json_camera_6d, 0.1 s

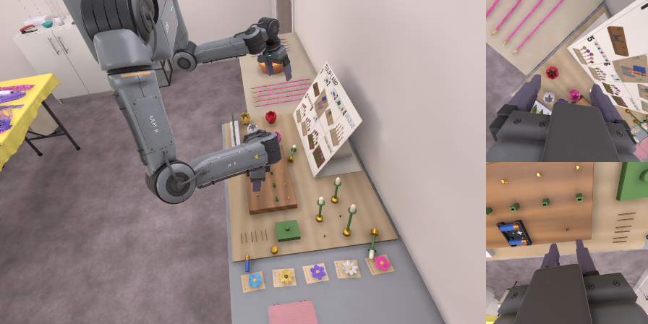R 45 78 1039, 2 64 76, 13 76 -64, 34. L 159 -380 1252, 30 64 71, 66 40 -64, 94. Base. Camera 928, -13 -68 -72
{"right": {"position": [0.045, 0.078, 1.039], "rotation": [0.991, -0.111, 0.072, 0.131, 0.757, -0.641], "gripper": 0.034}, "left": {"position": [0.159, -0.380, 1.252], "rotation": [0.689, -0.659, 0.300, 0.660, 0.401, -0.636], "gripper": 0.094}, "base": [0.000, 0.000, 0.000]}

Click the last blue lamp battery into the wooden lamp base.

{"right": {"position": [0.036, 0.123, 1.008], "rotation": [0.973, 0.180, -0.147, -0.232, 0.768, -0.597], "gripper": 0.034}, "left": {"position": [0.159, -0.380, 1.252], "rotation": [0.689, -0.660, 0.299, 0.660, 0.401, -0.635], "gripper": 0.094}, "base": [0.000, 0.000, 0.000]}
